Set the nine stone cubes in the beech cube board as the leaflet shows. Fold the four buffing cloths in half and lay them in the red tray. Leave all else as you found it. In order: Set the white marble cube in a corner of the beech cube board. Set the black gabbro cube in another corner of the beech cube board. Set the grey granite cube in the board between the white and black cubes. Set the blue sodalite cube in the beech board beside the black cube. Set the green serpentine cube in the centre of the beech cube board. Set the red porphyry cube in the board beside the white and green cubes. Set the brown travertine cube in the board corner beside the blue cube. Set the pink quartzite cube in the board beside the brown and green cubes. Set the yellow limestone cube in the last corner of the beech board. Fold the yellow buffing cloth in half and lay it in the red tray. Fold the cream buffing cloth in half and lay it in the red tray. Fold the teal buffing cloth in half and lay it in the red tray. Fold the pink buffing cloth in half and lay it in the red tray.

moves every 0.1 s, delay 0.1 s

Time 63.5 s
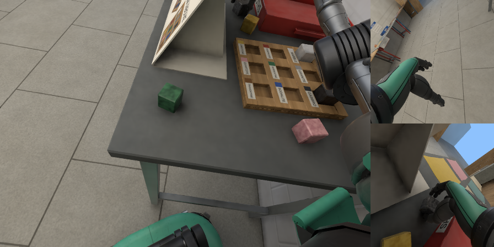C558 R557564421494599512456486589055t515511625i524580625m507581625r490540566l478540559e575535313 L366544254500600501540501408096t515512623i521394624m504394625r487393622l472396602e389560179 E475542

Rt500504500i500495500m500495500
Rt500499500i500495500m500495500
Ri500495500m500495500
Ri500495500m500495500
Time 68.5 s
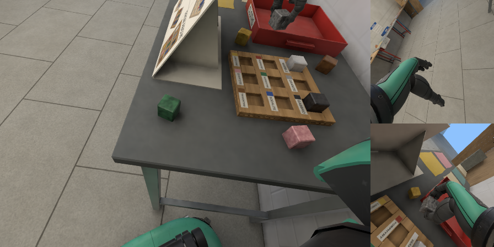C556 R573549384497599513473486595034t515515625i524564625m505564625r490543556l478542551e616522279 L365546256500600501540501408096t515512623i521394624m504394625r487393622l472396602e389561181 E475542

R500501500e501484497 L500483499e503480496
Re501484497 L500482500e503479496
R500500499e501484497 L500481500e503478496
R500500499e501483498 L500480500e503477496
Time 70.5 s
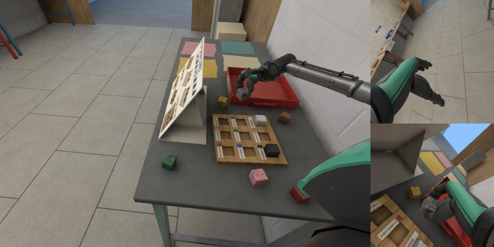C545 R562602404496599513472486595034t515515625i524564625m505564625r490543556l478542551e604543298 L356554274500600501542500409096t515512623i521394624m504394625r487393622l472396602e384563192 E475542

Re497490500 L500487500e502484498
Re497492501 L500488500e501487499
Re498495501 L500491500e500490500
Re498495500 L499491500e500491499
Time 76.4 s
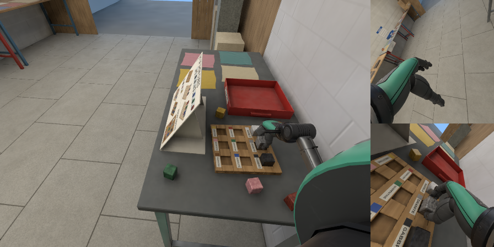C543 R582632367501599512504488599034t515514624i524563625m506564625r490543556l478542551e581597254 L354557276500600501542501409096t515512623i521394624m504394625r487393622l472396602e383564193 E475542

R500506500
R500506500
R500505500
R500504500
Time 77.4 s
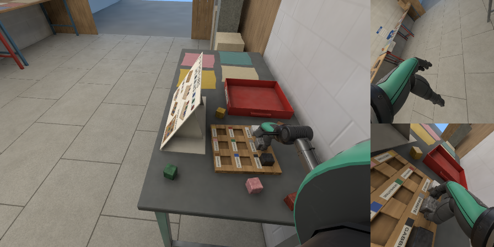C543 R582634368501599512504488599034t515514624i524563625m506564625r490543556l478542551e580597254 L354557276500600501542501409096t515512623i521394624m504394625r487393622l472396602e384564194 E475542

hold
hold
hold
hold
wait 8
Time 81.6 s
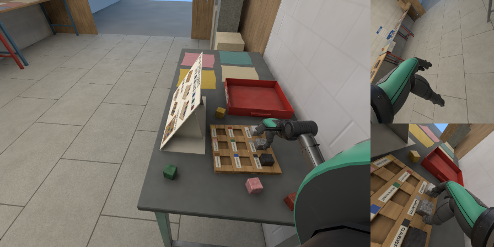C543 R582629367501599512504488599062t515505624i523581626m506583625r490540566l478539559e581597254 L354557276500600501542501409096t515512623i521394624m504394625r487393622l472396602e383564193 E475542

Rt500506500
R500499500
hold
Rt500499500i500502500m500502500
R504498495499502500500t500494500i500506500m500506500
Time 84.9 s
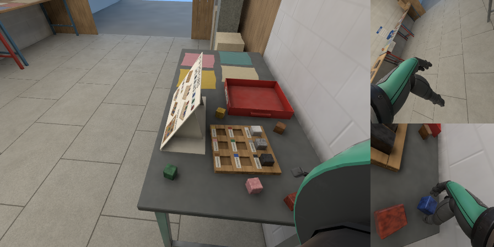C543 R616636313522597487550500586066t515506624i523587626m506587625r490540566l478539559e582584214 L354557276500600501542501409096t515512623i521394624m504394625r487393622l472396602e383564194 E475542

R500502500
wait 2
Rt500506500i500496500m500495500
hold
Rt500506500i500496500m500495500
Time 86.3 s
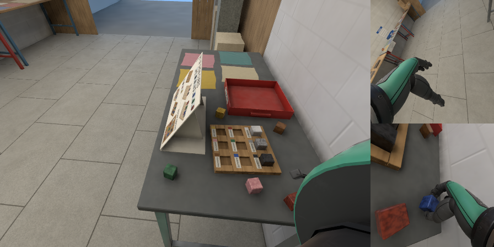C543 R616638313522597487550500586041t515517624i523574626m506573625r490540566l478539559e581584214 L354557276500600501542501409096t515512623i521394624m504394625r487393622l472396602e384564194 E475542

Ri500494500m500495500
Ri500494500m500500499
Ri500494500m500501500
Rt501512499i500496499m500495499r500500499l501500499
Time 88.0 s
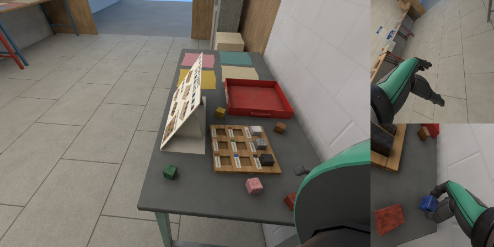C543 R616631313522597487550500587034t515518624i523567625m506567625r490541557l478541552e582583214 L354557276500600501542501409096t515512623i521394624m504394625r487393622l472396602e383564193 E475542

R483477510500494500500r499501499l500501499e511496504
R473482515500492500500
R464485520500491500500
R460488523500491500500
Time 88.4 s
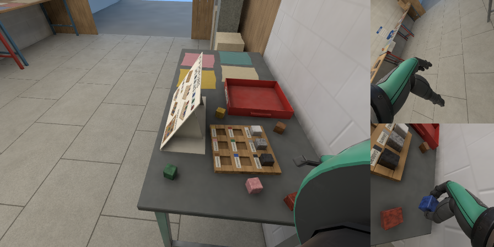C543 R611622316523597489544500590034t515518624i523567625m506567625r490542556l478542551e586582215 L354557276500600501542501409096t515512623i521394624m504394625r487393622l472396602e383564194 E475542

R460492523500492500500
R460496523500492500500
R460498524501491500500e506509528
R460500525501491501500e505509531
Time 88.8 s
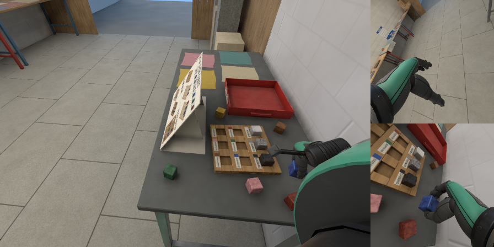C543 R592618327525596492530500595034t515518624i523567625m506567625r490542556l478542551e589586225 L354557276500600501542501409096t515512623i521394624m504394625r487393622l472396602e383564193 E475542

R459501527500491501500e502510535
R458501527500491500500e499510537
R461502526500491500500
R467503522500491500500
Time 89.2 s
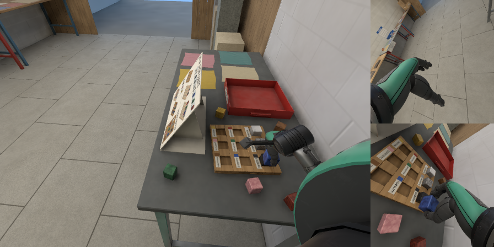C543 R573618339526596496517499599034t515518624i523567625m506567625r490542556l478542551e590590240 L354557276500600501542501409096t515512623i521394624m504394625r487393622l472396602e383564193 E475542

R474503517501491501500
R483510511501493501500t501530492m500485494r500501499
R492521504500495501500
R497524500
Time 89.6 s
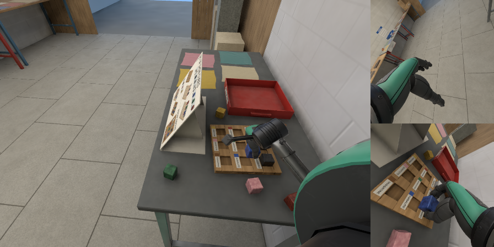C543 R562621347526596500504499600034t515518624i523567625m506567625r490542556l478542551e588592250 L354557276500600501542501409096t515512623i521394624m504394625r487393622l472396602e384564193 E475542

R499521499
R500514500
hold
hold
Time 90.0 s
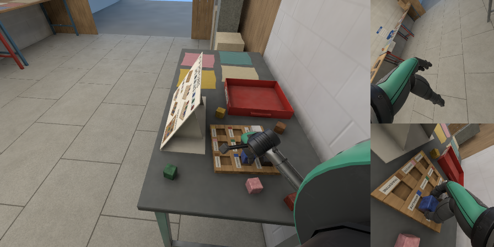C543 R561630347526597500502499600034t515518624i524567625m507567625r490543556l478542551e587593248 L354557276500600501542501409096t515512623i521394624m504394625r487393622l472396602e383564194 E475542

hold
hold
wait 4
R500500500500500499500
R500501501
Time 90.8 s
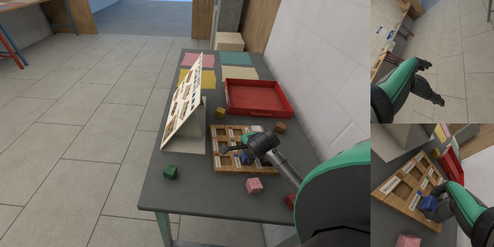C543 R561630347526597500502499600034t515518624i524567625m507567625r490543556l478542551e587593247 L354557276500600501542501409096t515512623i521394624m504394625r487393622l472396602e383564193 E475542

R501502502500501498500
R501502502
R500503501
R499504500
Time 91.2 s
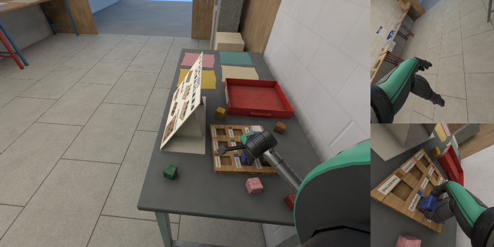C543 R562631348528596500503499600034t515518624i524567625m507567625r490543556l478542551e587593248 L354557276500600501542501409096t515512623i521394624m504394625r487393622l472396602e383564193 E475542

R499505500
R500507500t502530492i498485496
R500506500
R500504500
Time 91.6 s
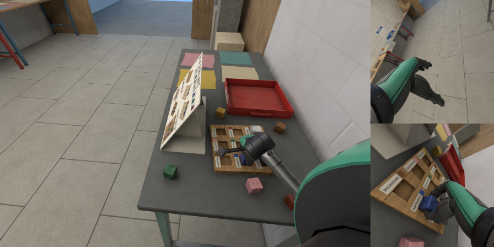C543 R561635348528596500503499600034t515518624i523567626m507567625r490543556l478542551e586594248 L354557276500600501542501409096t515512623i521394624m504394625r487393622l472396602e383564194 E475542

hold
R500502499
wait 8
Rt501517497i499492498m499491497
Rt500502500i500499500m500499500
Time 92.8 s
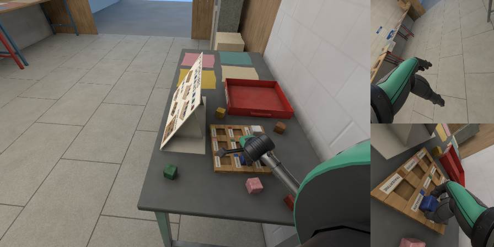C543 R561635348528596501503498600034t515518624i523567626m507567625r490543556l478542551e586594248 L354557276500600501542501409096t515512623i521394624m504394625r487393622l472396602e384564194 E475542

Rt500499500i500501500m500501500
Rt500499500i500502500m500502500
Rt500499500i500503500m500502500
Rt500499500i500504500m500503500
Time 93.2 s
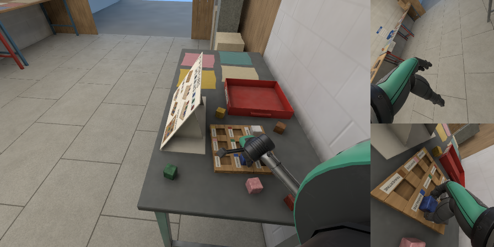C543 R561635348528596501503498600039t515515625i523568625m507569626r490543556l478542551e586594248 L354557276500600501542501409096t515512623i521394624m504394625r487393622l472396602e384564194 E475542

Rt500495500i500512500m500510500r500499502l500499501
Rt500494500i501517500m500512500r500498506l501497503
Rt500497500i501518500r500499504l501498506
Rt500501499i501513499r500498504l501499504
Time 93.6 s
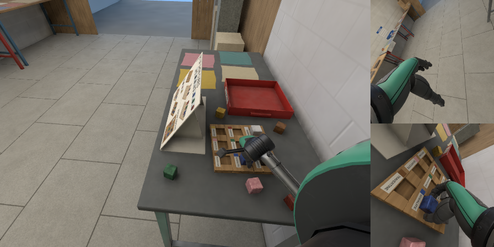C543 R561635348528596500503499600055t515510625i523579625m507579626r490541559l478540553e586594248 L354557276500600501542501409096t515512623i521394624m504394625r487393622l472396602e384564194 E475542

Ri501508499r500499505l500500502
Rt500502500i501503500l500500502
Ri501500500r500501503
Ri501498500r500500502
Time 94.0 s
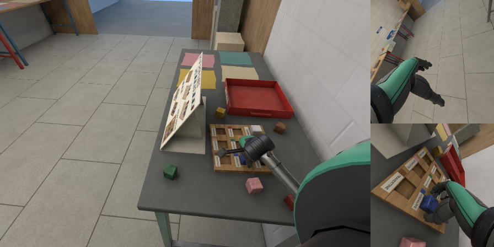C543 R561635348528596500503499600058t515512624i524588625m507582626r490540565l478540557e586594248 L354557276500600501542501409096t515512623i521394624m504394625r487393622l472396602e383564194 E475542

Ri500497500l500500502
Ri500496501r500500501
Ri500495501l501500501
Ri500494501
Ri500493501
Ri500493500l500499501
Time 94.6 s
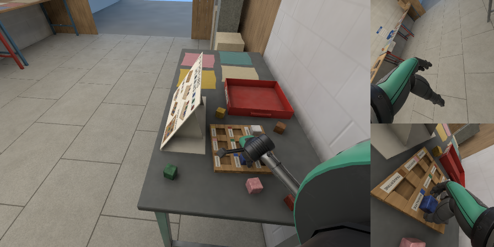C543 R561635348528596501503499600056t515512625i524586625m507582626r490540566l479540559e586594248 L354557276500600501542501409096t515512623i521394624m504394625r487393622l472396602e384564194 E475542

R501497499
R501487499i500495500
R500475500i500499500e506497507
R500466501i500502500
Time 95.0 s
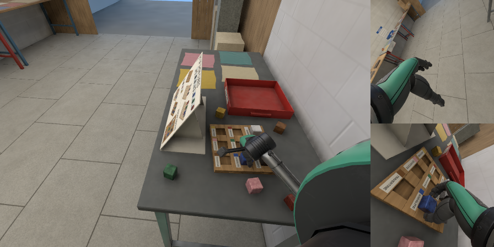C543 R561632348528596500503499600053t515512625i524579625m507582626r490540566l479539560e586593248 L354557276500600501542501409096t515512623i521394624m504394625r487393622l472396602e383564193 E475542

R496469497500502501500
R489481491500504502500
R479491483500505503500
R469495476501505504500
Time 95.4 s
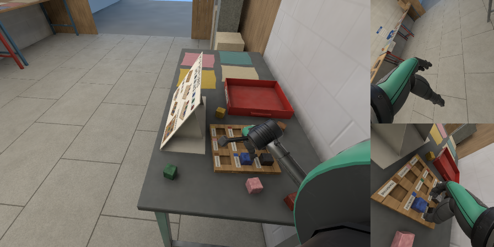C543 R559621346526597500506499600054t515512625i524581625m507582626r490540566l478539560e587593250 L354557276500600501542501409096t515512623i521394624m504394625r487393622l472396602e383564193 E475542

R463497472501505504500
R461498473500505504500
R461498478500506504500e482508498
R463499485501506504500e481508503
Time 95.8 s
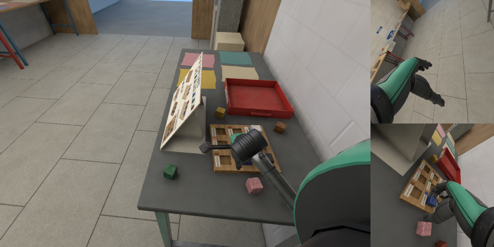C543 R544619335520598499514498599054t515512625i524581625m507582626r490540566l478539560e580597246 L355557276500600501542501409096t515512623i521394624m504394625r487393622l472396602e383564194 E475542

R463500490501505504500
R462502494500505504500
R461501497500505504500
R460502499501505504500e472508512
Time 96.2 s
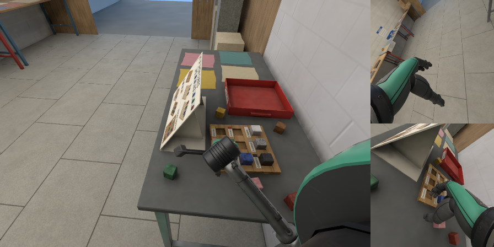C543 R527620330514599499522498598054t515512625i524581625m507582626r490540566l478539560e570601248 L354557276500600501542501409096t515512623i521394624m504394625r487393622l472396602e383564194 E475542

R459502501501505504500e479505521
R459502503500505504500e476504522
R457502506501505505500e468503518
R453502508501505505500
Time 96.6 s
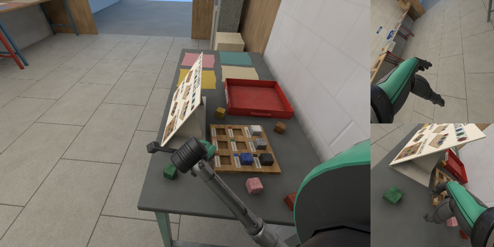C543 R511620330509600499529498596054t515512625i524581625m507582626r490540566l478539560e558604256 L355557276500600501542501409096t515512623i521394624m504394625r487393622l472396602e384564194 E475542

R456502508501505504500
R465503507501505504500
R478506505501504504500
R491511502
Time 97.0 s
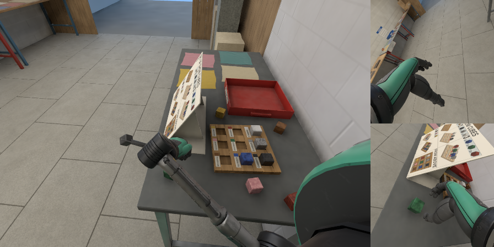C543 R492622333503600499536500593054t515512625i524581625m507582626r490540566l478539560e543604261 L355557276500600501542501409096t515512623i521394624m504394625r487393622l472396602e384564193 E475542

R499510500
R501505500
hold
hold
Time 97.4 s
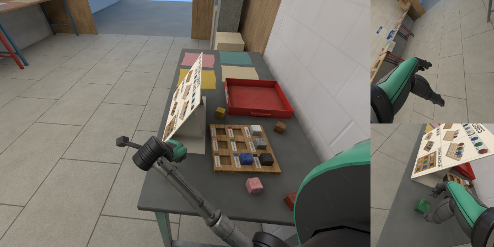C543 R487625334500600500539500592054t515512625i524581625m507582626r490540566l478539560e541604260 L354557276500600501542501409096t515512623i521394624m504394625r487393622l472396602e383564194 E475542

hold
hold
hold
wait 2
R500505500t500498500i500503500m500502500
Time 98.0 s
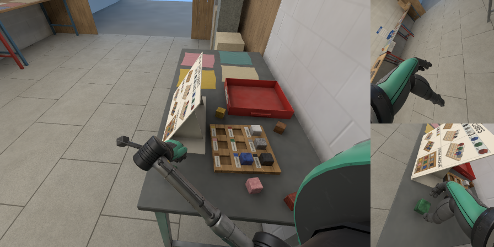C543 R487625334500600500539500592054t515512625i524581625m507582626r490540566l478539560e542604260 L354557276500600501542501409096t515512623i521394624m504394625r487393622l472396602e383564194 E475542

R500510500t500495500i500505500m500505500
R500514500i500505500
R500517500e510500503
R500519499e515500509
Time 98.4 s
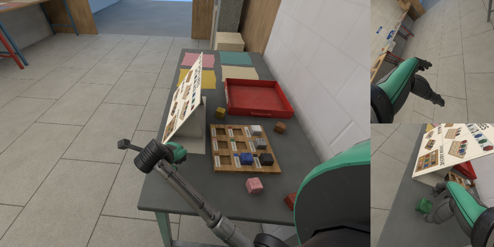C543 R487629334500600500539500592062t515509625i524585626m507586626r490540566l478539560e542604259 L354557276500600501542501409096t515512623i521394624m504394625r487393622l472396602e383564194 E475542

R501518500e514499510
R501514500e511499509
R500509500e508499507
R500505500
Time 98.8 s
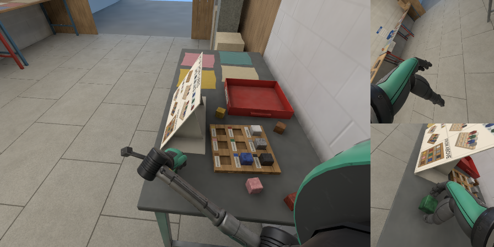C543 R487637334500600500539500592064t515508625i524586626m507587626r490540566l478539560e548603263 L354557276500600501542501409096t515512623i521394624m504394625r487393622l472396602e383564193 E475542

hold
hold
hold
Rt500505500i500495500m500495500
hold
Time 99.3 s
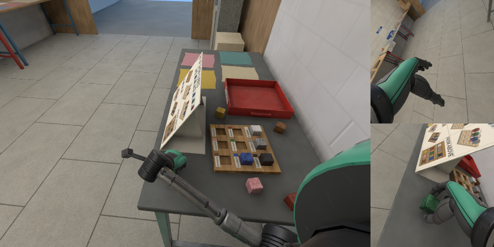C543 R487638334500600500539500592064t515508625i524586626m507586626r490540566l478539560e549603264 L354557276500600501542501409096t515512623i521394624m504394625r487393622l472396602e383564194 E475542

Ri500495500m500495500
Rt500504500i500495500m500494500
Rt500504500i500495500m500494500
Rt500504500i500495500m500494500
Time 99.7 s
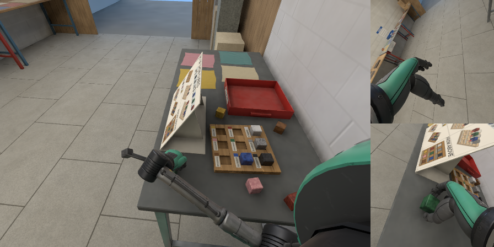C543 R487638334500600500539500592051t515513625i524579626m507579626r490540566l478539560e549603264 L354557276500600501542501409096t515512623i521394624m504394625r487393622l472396602e383564194 E475542

Rt500504500i500495500m500494500
Rt500504500i500495500m500494500
Rt500504500i500494500m500494500
Rt500504500i500494500m500497500
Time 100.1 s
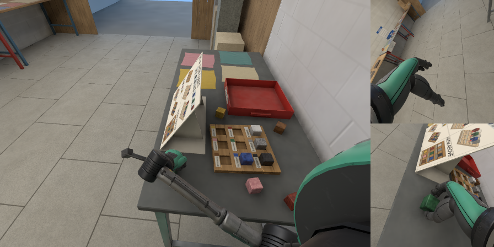C543 R487638334500600500539500592039t515518625i524573626m507572626r490540566l478539560e549603264 L354557276500600501542501409096t515512623i521394624m504394625r487393622l472396602e383564194 E475542

Rt500500499i500494500m500499499
Rt500507499i499497499m499496498l500500499
Rt501519496i499493498m499491497r500500497l501501498
Rt503530493i498489497m499487496l501500497
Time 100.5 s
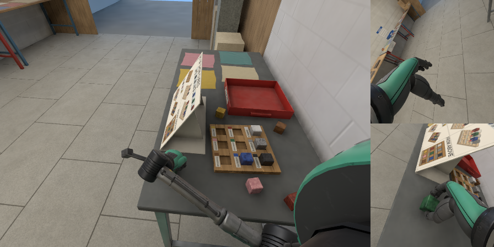C543 R487638334500600500539500592037t515518624i524569626m506570625r490540566l478539559e549603264 L354557276500600501542501409096t515512623i521394624m504394625r487393622l472396602e383564194 E475542

R500499500t503530491i499487496m500486495r500500497l501501497
Rt503530491i499486496m500485495r500500497
Rr500500497l501500498
Ri498486496r500500497l500500498
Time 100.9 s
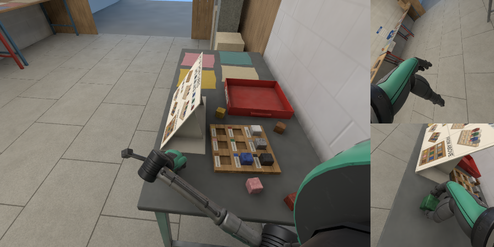C543 R487638334500600500539500592034t515520624i524570625m507570625r490540562l479540556e549603264 L354557276500600501542501409096t515512623i521394624m504394625r487393622l472396602e383564193 E475542

Rr500500497l500500498
R500493500
R500480500r500501497l500501498
R501471500
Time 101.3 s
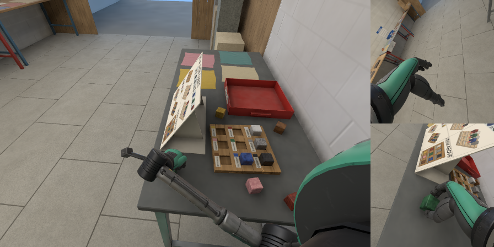C543 R487636334500600500539500592034t515521624i524570625m507570626r490540559l479540554e548603264 L354557276500600501542501409096t515512623i521394624m504394625r487393622l472396602e383564193 E475542

R503470499500499500500
R511475498500497500500r500501499l500501498
R525481496500496500500
R539487494500495500500e538499492
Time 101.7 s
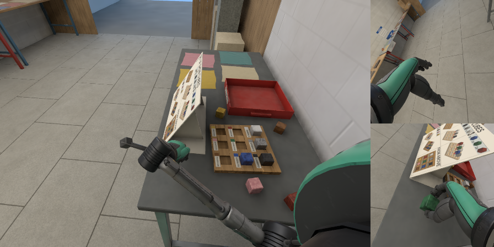C543 R490625334500600500537500593034t515521624i524570625m507570626r490541557l478541552e549603266 L355557276500600501542501409096t515512623i521394624m504394625r487393622l472396602e384564193 E475542

R549491493500495500500r499501499e547496487
R551492495500495500500e548492484
R546493498500495500500e543490485
R543494502500495499500e539488487
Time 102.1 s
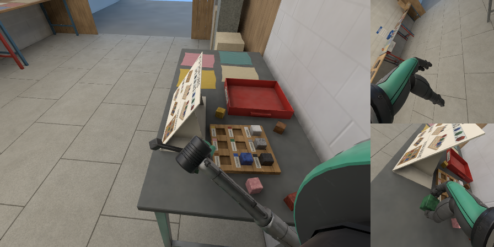C543 R511620331499600501529500596034t515521624i524570625m507570626r490542556l478542551e567601260 L354557276500600501542501409096t515512623i521394624m504394625r487393622l472396602e383564194 E475542

R542495506500495499500e536486488
R542496511500495500500
R543497514500495500500
R541497518500495499500
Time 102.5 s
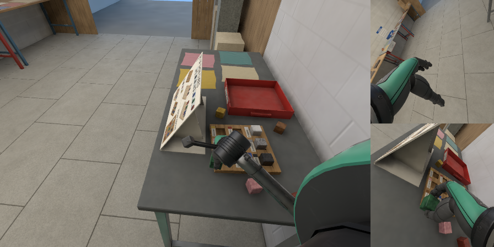C543 R530618335500600501521499598034t515521624i524570625m507570626r490542556l478542551e584595254 L354557276500600501542501409096t515512623i521394624m504394625r487393622l472396602e384564193 E475542

R537497521500495499500
R533498526500495499500
R531500531500495499500
R530501537500495500500e511491515
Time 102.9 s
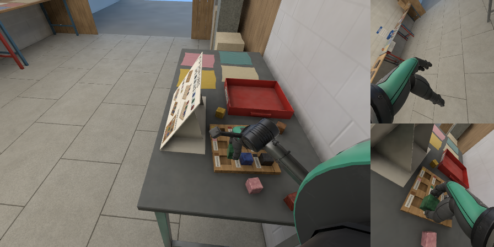C543 R544618343501600501514499599034t515521624i524570625m507570626r490542556l478542551e592590253 L354557276500600501542501409096t515512623i521394624m504394625r487393622l472396602e383564194 E475542

R531502541501495500500e510490521
R529502541501495500500e508491522
R525504536500495500500e505492520
R517510526501496500500e502495513
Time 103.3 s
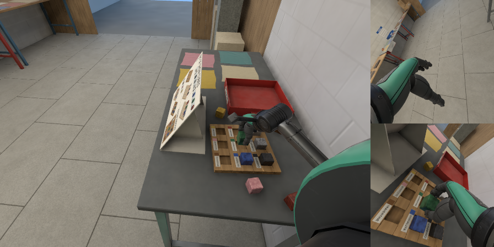C543 R559618362500600501505499600034t515521624i524570625m507570626r490542556l478542551e596585261 L354557276500600501542501409096t515512623i521394624m504394625r487393622l472396602e383564193 E475542

R508520513501497499500
R502525503
R499522500
R499515499
